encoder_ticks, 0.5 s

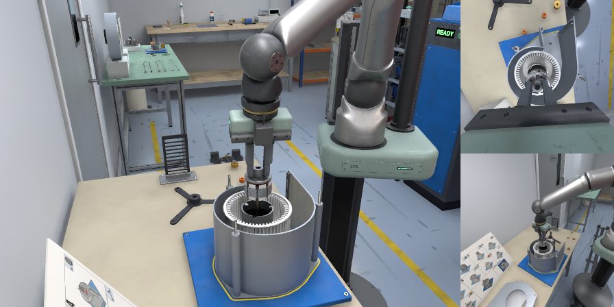R joints 3 32 -39 94 17 65 -59, 478 -278 246, -9 -2 -100, -24 97 0, 21. Torso joints 569. Base. Camera 1136 -239 586, -90 -13 -42, -13 99 -2
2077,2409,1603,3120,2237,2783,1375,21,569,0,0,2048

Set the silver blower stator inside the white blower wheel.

2090,2438,1623,3149,2255,2727,1364,0,569,0,0,2048
